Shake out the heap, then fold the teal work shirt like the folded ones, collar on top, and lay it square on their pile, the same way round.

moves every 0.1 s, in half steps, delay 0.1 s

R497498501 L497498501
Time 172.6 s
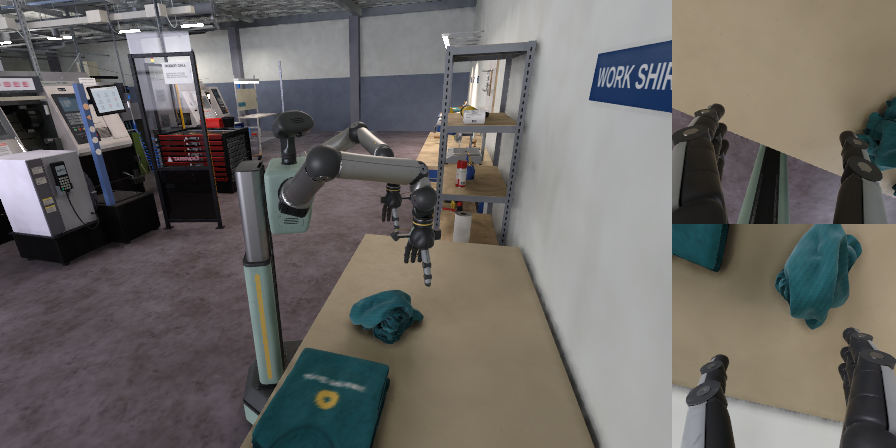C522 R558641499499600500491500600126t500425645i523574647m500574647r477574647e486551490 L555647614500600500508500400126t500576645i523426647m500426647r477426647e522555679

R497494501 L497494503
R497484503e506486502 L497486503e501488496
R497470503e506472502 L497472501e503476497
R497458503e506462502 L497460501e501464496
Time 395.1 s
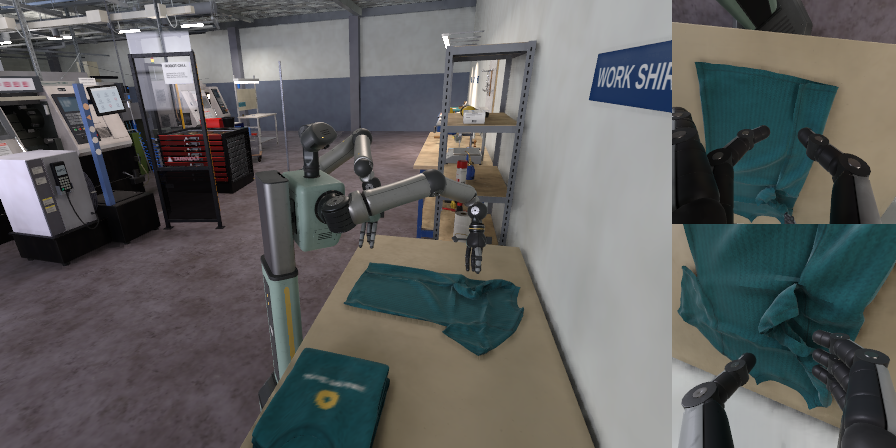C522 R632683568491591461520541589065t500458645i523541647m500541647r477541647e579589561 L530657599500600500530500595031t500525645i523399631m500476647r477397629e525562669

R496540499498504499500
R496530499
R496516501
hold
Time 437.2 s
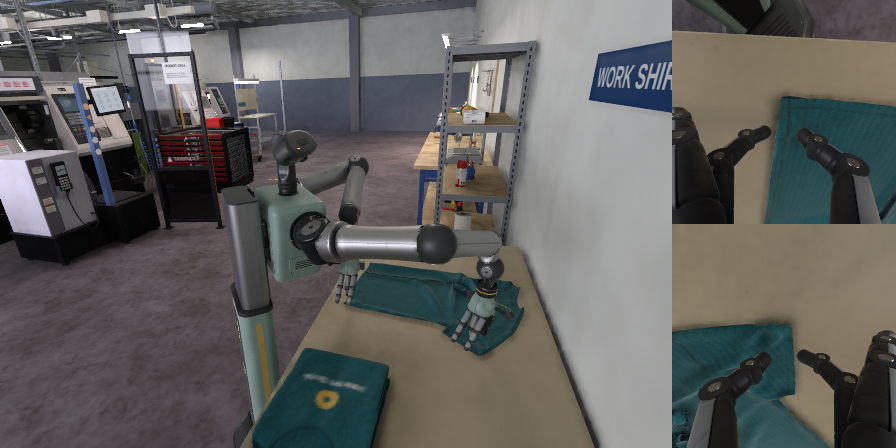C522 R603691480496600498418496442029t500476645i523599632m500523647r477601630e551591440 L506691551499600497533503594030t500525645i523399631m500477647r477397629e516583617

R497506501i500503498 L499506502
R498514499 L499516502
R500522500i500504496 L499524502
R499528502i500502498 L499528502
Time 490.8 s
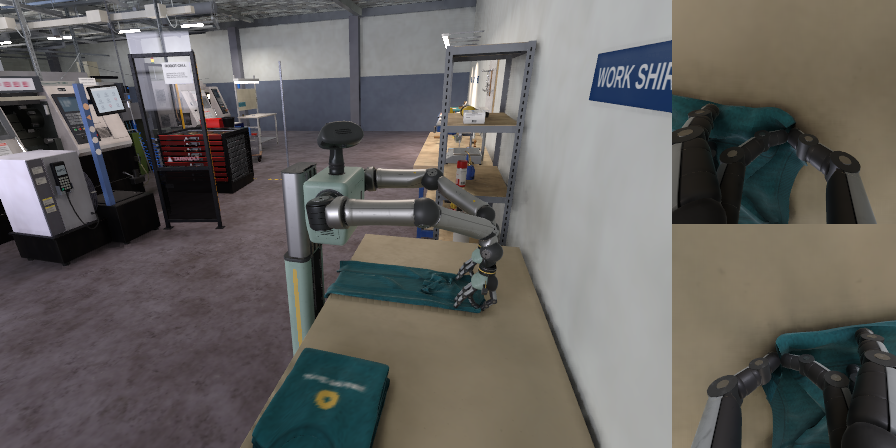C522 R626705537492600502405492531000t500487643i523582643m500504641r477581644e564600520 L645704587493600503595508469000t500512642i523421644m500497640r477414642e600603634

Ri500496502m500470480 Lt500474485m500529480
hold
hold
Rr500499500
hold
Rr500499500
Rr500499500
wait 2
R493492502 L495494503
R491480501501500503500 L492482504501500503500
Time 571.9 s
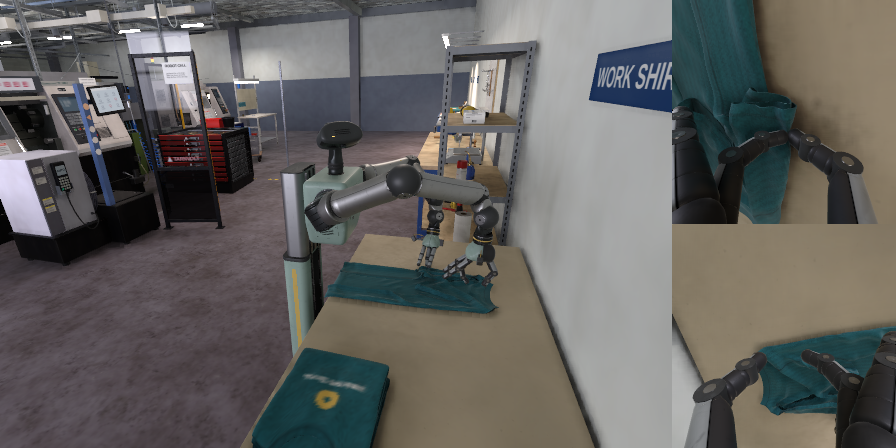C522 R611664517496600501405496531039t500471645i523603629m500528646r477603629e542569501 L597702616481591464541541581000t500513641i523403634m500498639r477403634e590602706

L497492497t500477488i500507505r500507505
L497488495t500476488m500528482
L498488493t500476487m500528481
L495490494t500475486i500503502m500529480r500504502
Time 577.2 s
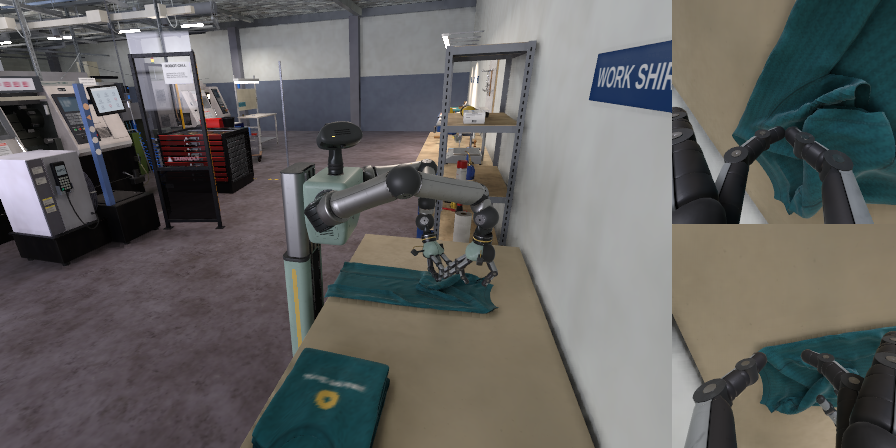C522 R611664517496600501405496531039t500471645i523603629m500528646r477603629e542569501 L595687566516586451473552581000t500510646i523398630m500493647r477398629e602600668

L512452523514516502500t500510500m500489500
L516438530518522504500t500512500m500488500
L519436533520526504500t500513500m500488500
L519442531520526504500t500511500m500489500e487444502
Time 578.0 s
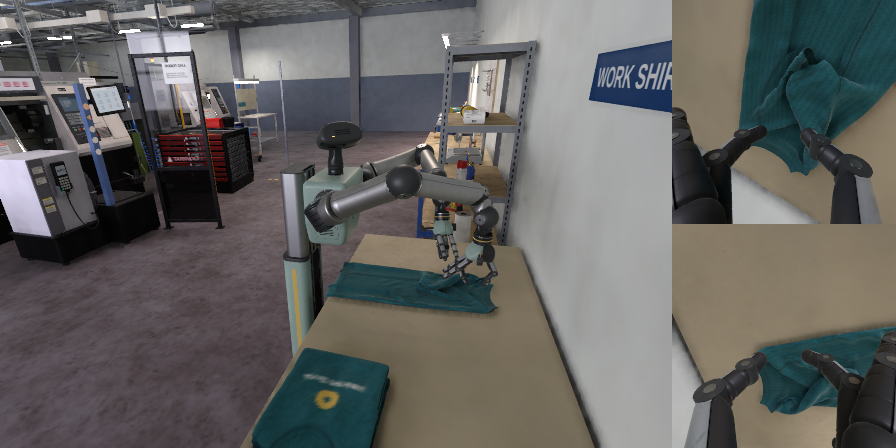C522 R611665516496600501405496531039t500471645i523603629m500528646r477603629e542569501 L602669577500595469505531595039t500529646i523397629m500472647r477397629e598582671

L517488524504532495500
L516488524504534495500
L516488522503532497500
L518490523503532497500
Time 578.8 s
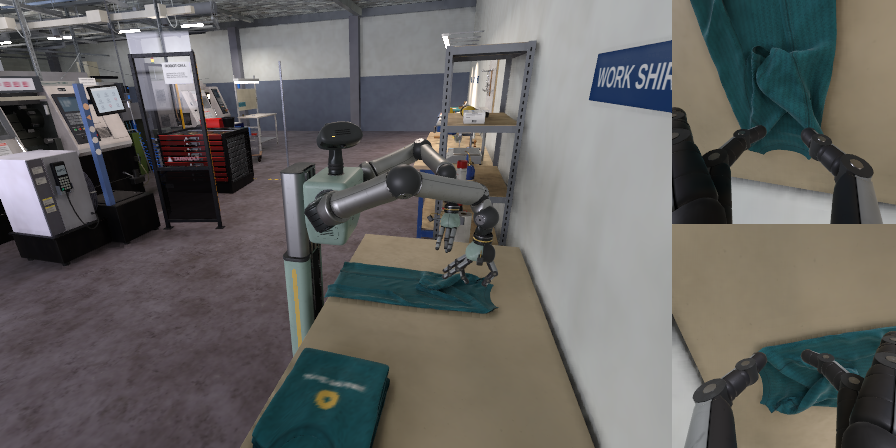C522 R611665517496600501405496531039t500471645i523603629m500528646r477603629e542569501 L610664587492597477552524582040t500529646i523397629m500472647r477397629e596576674

L517492520504532495500
L517492518504532495500
L517494518504532495500
L515494517504532495500
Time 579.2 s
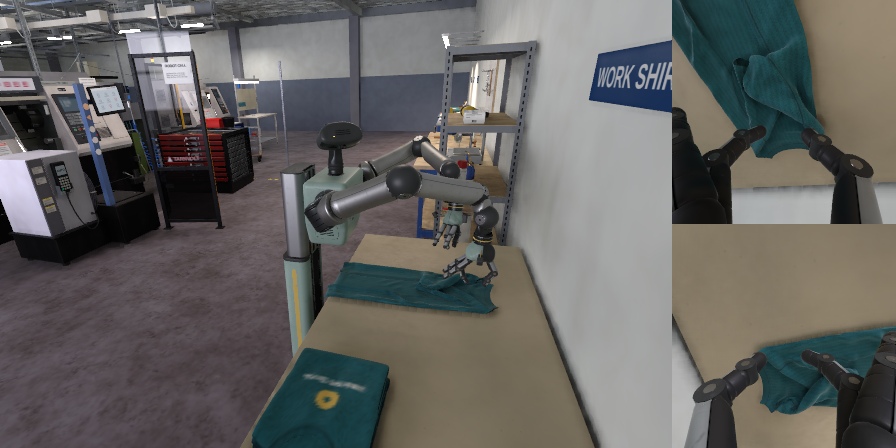C522 R611664517496600501405496531039t500471645i523603629m500528646r477603629e542569501 L615663592491598482574519565040t500529646i523397629m500472647r477397629e594572672

L515494517504532495500
L516492516504532495500
L517494514504532495500
L515494513504532495500
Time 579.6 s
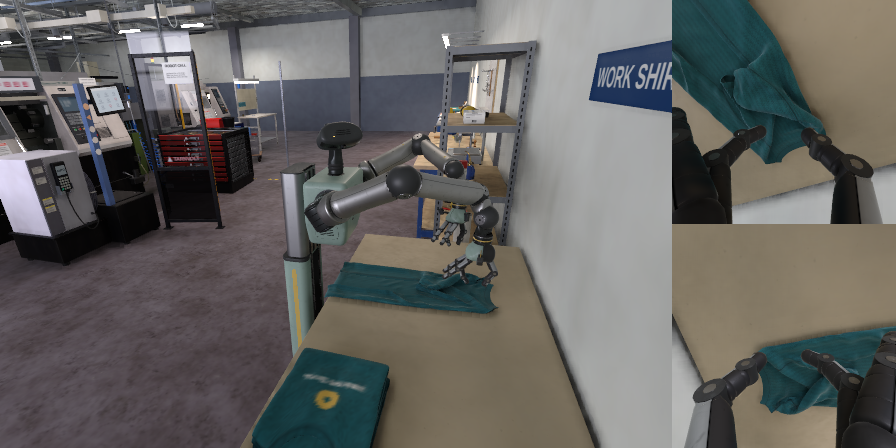C522 R611664517496600501405496531039t500471645i523603629m500528646r477603629e542569501 L618662595490599486587515548040t500529646i523397629m500472647r477397629e593570671

L515496513504532495500e494482479
L515496511502532494500e492482479
L513496511502534494500
L515496511504534495500
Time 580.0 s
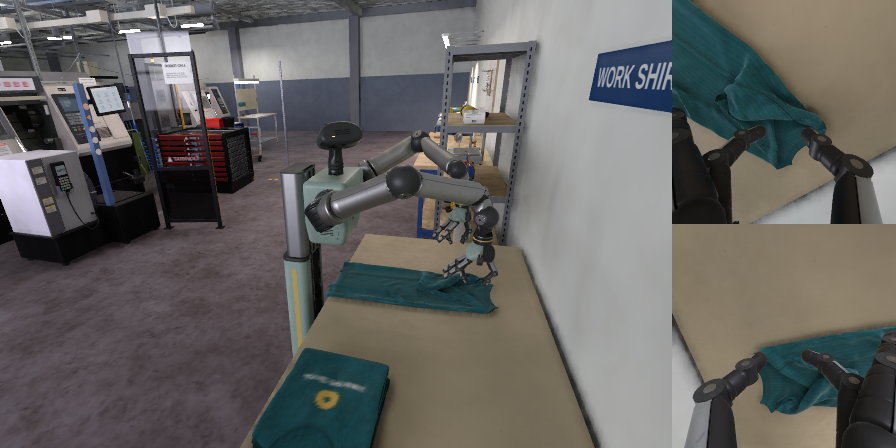C522 R611665517496600501405496531039t500471645i523603629m500528646r477603629e542569501 L622661597491599491596511525040t500529646i523397629m500472647r477397629e592566667

L516494509504532495500
L515496507504532495500
L515498507504532495500e504506480
L515498507504532495500e506508481
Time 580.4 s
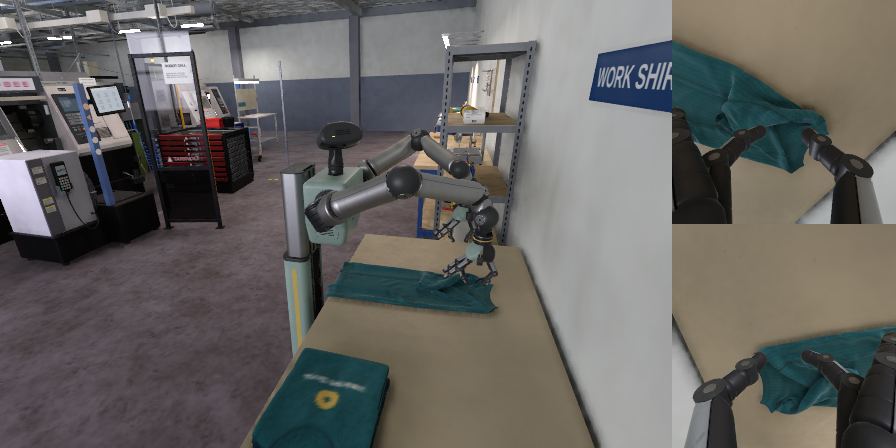C522 R611664516496600501405496531039t500471645i523603629m500528646r477603629e542569501 L626661599493600496600507497040t500529646i523397629m500472647r477397629e590564662

L515498507504532495500
L511498504504532495500
L510498501504526495500e504508482
L508498501501520496500e506512489
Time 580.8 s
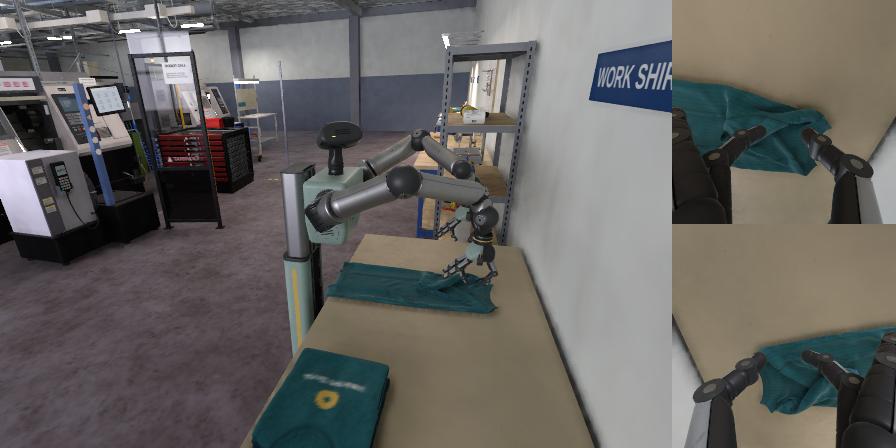C522 R611665517496600501405496531039t500471645i523603629m500528646r477603629e542569501 L629661600496600500597504476040t500529646i523397629m500472647r477397629e590564660

L504500501501512498500e505510491
hold
L497498501
hold
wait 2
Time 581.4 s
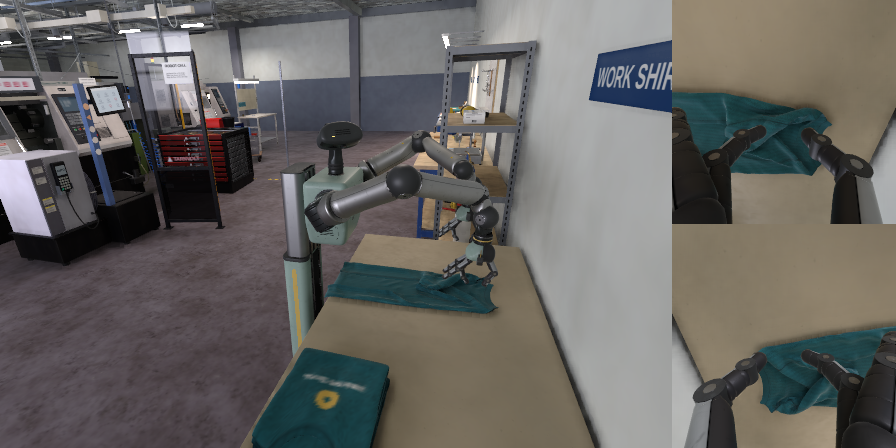C522 R611664517496600501405496531039t500471645i523603629m500528646r477603629e542569501 L631661600497600501595503469040t500529646i523397629m500472647r477397629e591565659

hold
L497498503
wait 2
R508510509 L506514494499500502500
R521526519501500503500 L518530483501500503500
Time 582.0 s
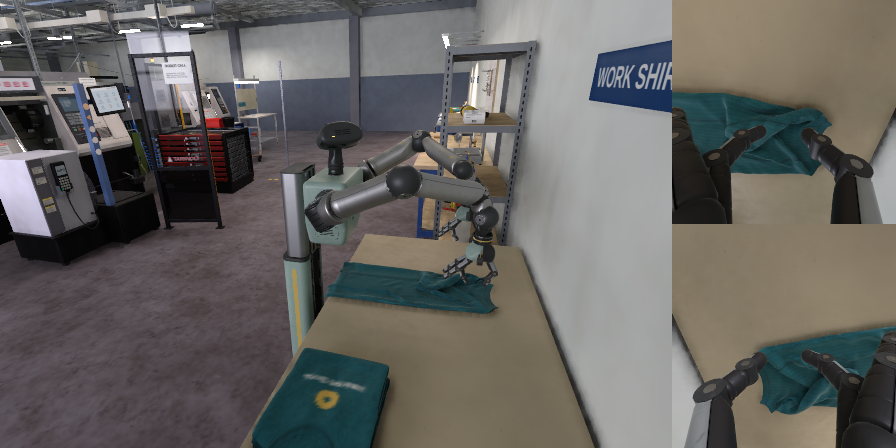C522 R611665517496600501405496531039t500471645i523603629m500528646r477603629e542569501 L631661600497600501595503469040t500529646i523397629m500472647r477397629e591565659

R535544528501500504500 L530550472501500504500
R546554533501500504500 L537562463501500504500e521566433
R549558537501500504500e562566555 L539568462503502505500e517578421
R547558538501500504500 L537568463503500505500
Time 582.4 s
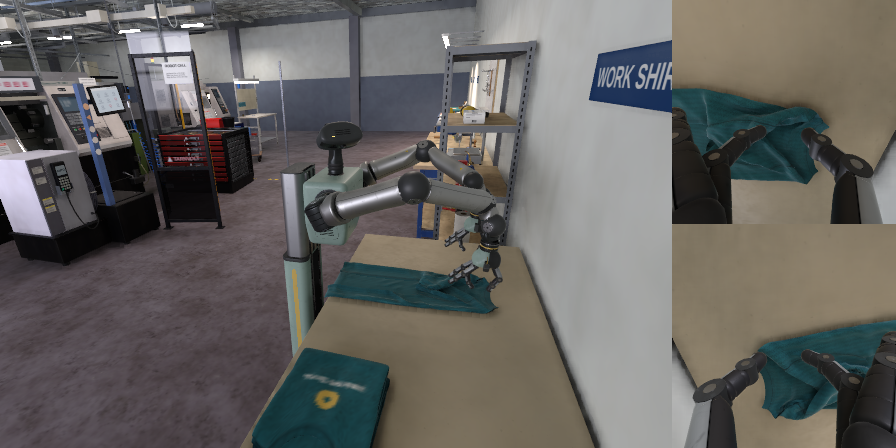C522 R621677524492600502405492531039t500471645i523603629m500528646r477603629e555580512 L639675592492600503595508468040t500529646i523397629m500472647r477397629e595578644

R544560539503500503500 L537566462501500504500
R545556537503500503500 L535564463501500504500e488598400
R535544528 L529552469e477596407
R524530522500500500500 L519536479500500500500e476576429
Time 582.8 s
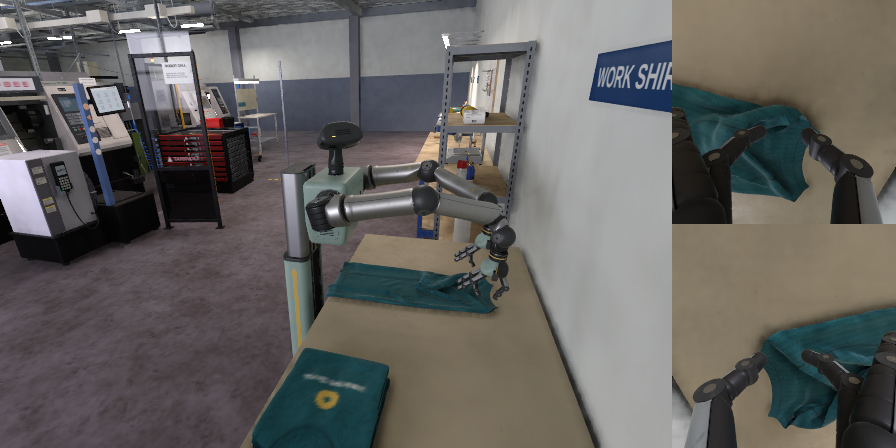C522 R630688531489599504406488531039t500471645i523603629m500528646r477603629e563591524 L646688585488599504594513469040t500529646i523397629m500472647r477397629e594592629

R511514512 L507514490e483542461
L499502497e493520483
R496496501 Le497508495
hold
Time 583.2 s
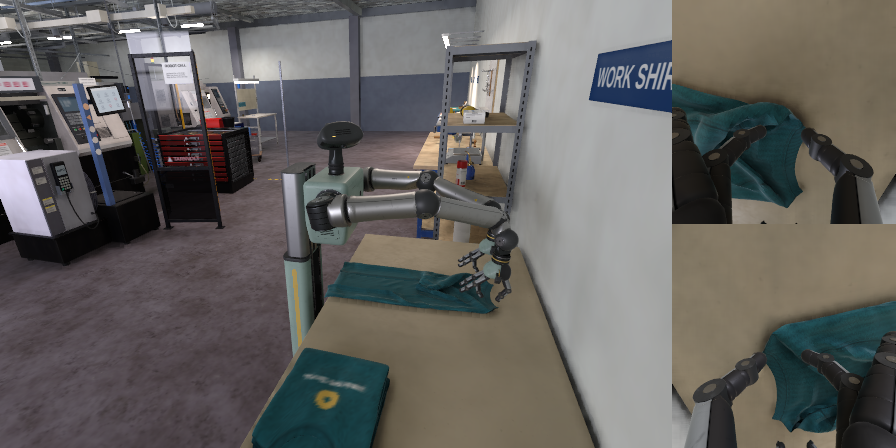C522 R633691533489599504406488531039t500471645i523603629m500528646r477603629e566597531 L649691583488599504594512469040t500529646i523397629m500472647r477397629e591601620

hold
hold
hold
R493498502 L492498504
R492498504 L492498506
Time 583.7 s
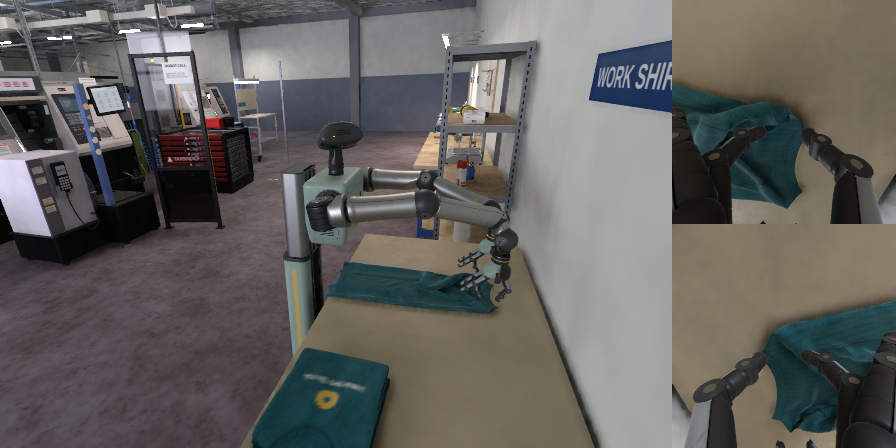C522 R633691533489599504406488531039t500471645i523603629m500528646r477603629e566597531 L649691583488599504594512469040t500529646i523397629m500472647r477397629e592601620

hold
hold
hold
R496508499 L495508503
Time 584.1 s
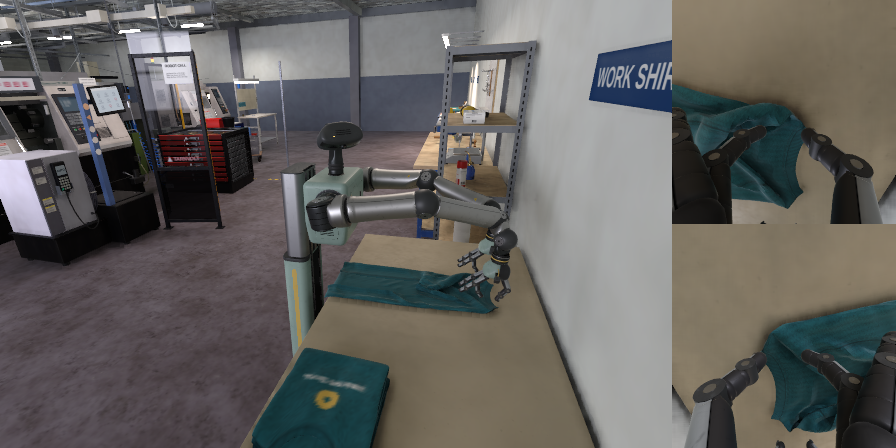C522 R633691533489599504406488531039t500471645i523603629m500528646r477603629e566596531 L649691583488599504594512469040t500529646i523397629m500472647r477397629e592601621

R496520499499500502500 L496520501
R496534499 L496534499
R498542499 L498540499
R499536497 L496534501
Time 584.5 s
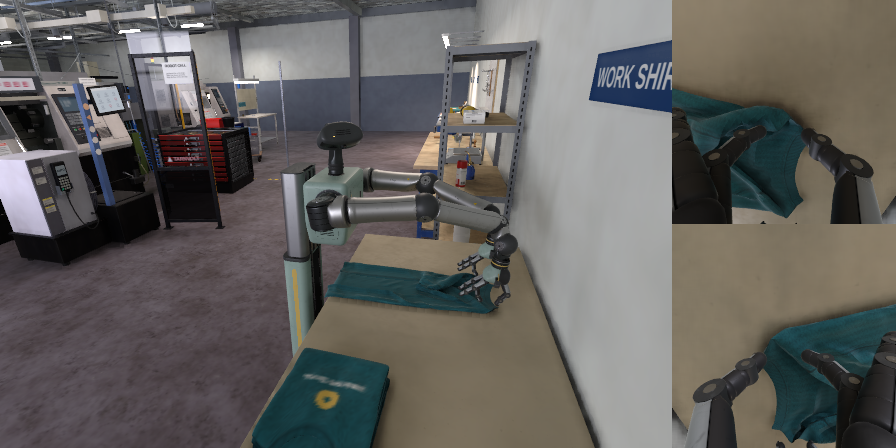C522 R633698533488599504406487531039t500471645i523603629m500528646r477603629e567602533 L649698582488599504594513469040t500529646i523397629m500472647r477397629e591606619

R496524499 L494522500
R494510500 L491510501e500506500
L493502502
R496498501
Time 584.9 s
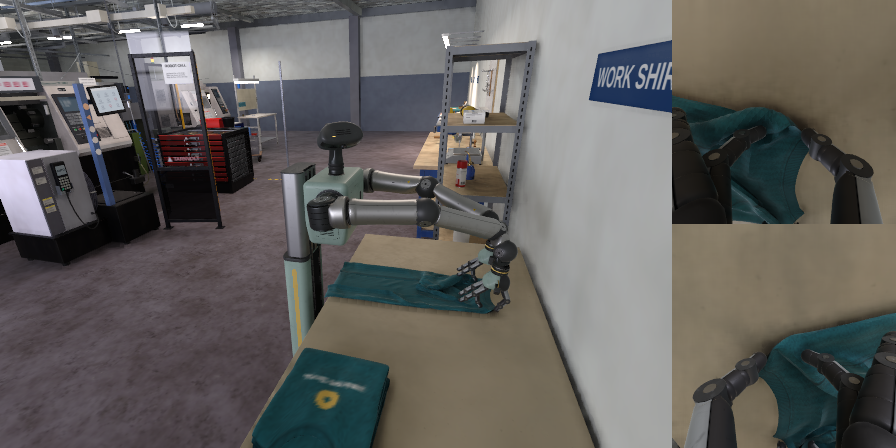C522 R633702532488599504406487531039t500471645i523603629m500528646r477603629e567605534 L649701582488599504594512469040t500529646i523397629m500472647r477397629e591607619

hold
hold
hold
R496498501 L494500505
R496502501 L494502505
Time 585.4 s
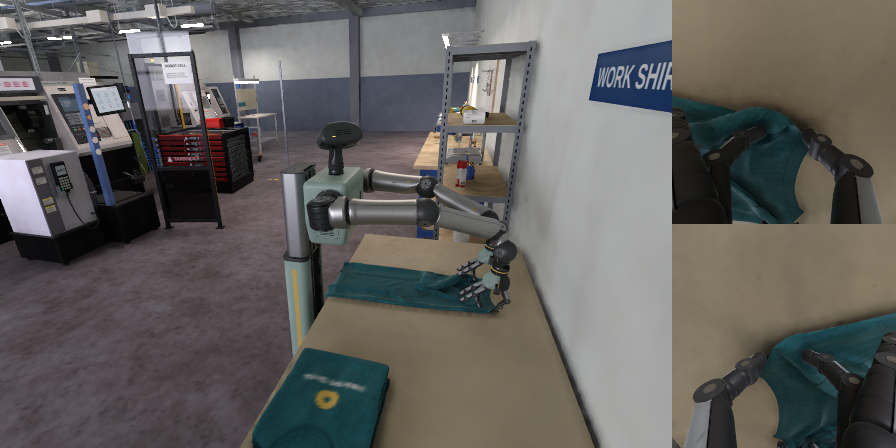C522 R633702532488599504406487531039t500471645i523603629m500528646r477603629e567605534 L649701582488599504594512469040t500529646i523397629m500472647r477397629e591607619

R493504502 L494502505
R493504502 L495504503
R494504500 L495504503
R494504500 L493504502
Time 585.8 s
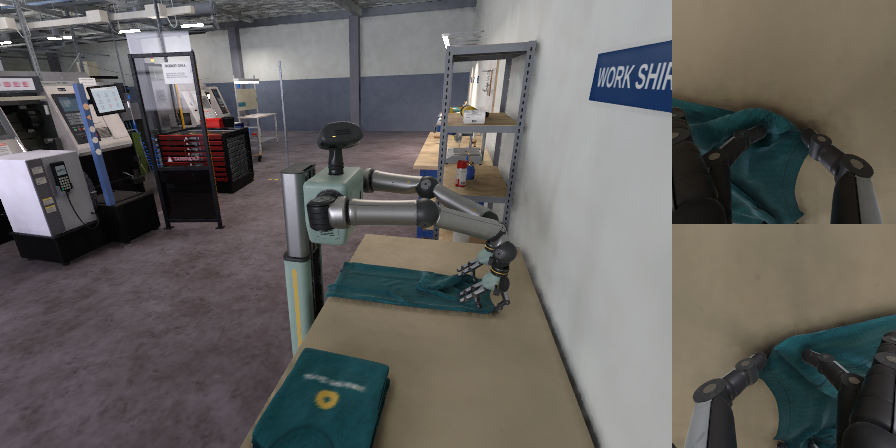C522 R633703532488599504406487531039t500471645i523603629m500528646r477603629e567606534 L649702582489599504594512469039t500529645i523397629m500472647r477397629e591608619

R496504501
R495504503 L492504504t500501500
R495504503
R493506502 Lt500502500
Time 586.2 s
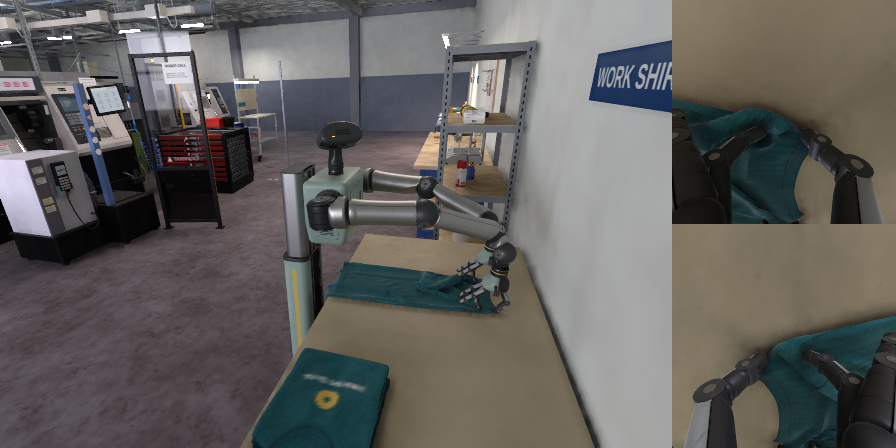C522 R633704532488599504406488531039t500471645i523603629m500528646r477603629e567606534 L649702582489599504594512469039t500529645i523397629m500472647r477397629e592608619

Rm500499500 L492504504t500499500m500502500
R489504503t500506499i500498501m500490498r500497502 L491504503t500494499i500502502m500509498r500501501
R486504504t500516496i500496503m500475492r500495505 L488504505t500485496i500504504m500521493r500503503
R486502504499500502500t500527490i500494505m500462482r500494505 L487504507t500476491i500506505m500533485r500506505
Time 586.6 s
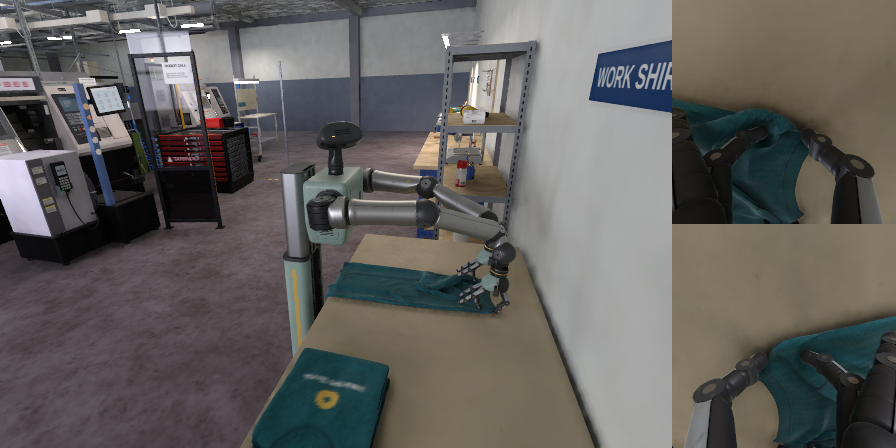C522 R633704533489599504406488531033t500473644i523601630m500523646r477601630e567606533 L648703582489599503594511469033t500528645i523398630m500476646r477398630e592608620

R487502502t500530486i500494505m500461477r500494505 L487502507t500470487i500507506m500538479r500508506
R489498503t500522491i500494505m500477488r500492506 L490498505t500478491i500506505m500525487r500507505
R488498505t500515495i500494505m500485495r500495504 L490498505t500484495i500506505m500517494r500506505
R489500503t500512497i500493505m500489497r500498502 L487500507t500487496i500506504m500514496r500507504
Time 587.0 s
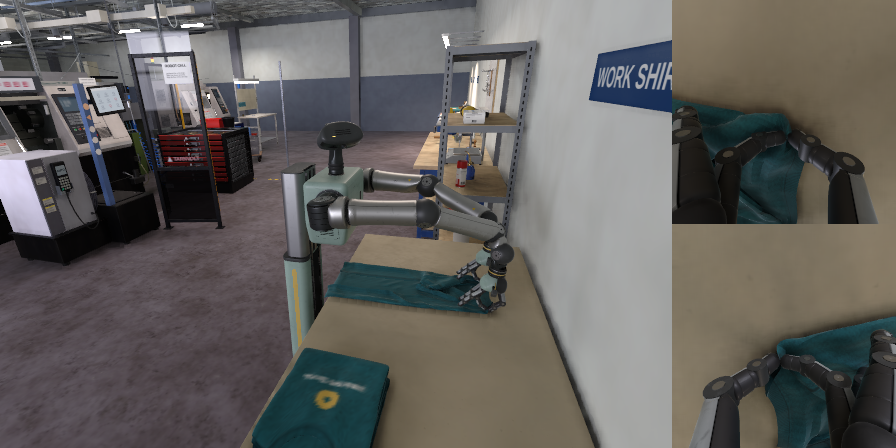C522 R631705533488599503406488531000t500486641i523595636m500504639r477590639e567605531 L647703583488599504594512469001t500513641i523405636m500495639r477406636e593607622

R489502501t500515494i500493504m500484493 L487502507t500485494i500505503m500517493r500507504
R491502503t500515495i500495503m500486494 L488504505t500485494i500503502m500516493r500507504
R491504503t500517493i500495503m500482491r500499500 L490506505t500482492i500505503m500519490r500507504
R488504505i500494504r500498501 L490504505i500505503r500507504
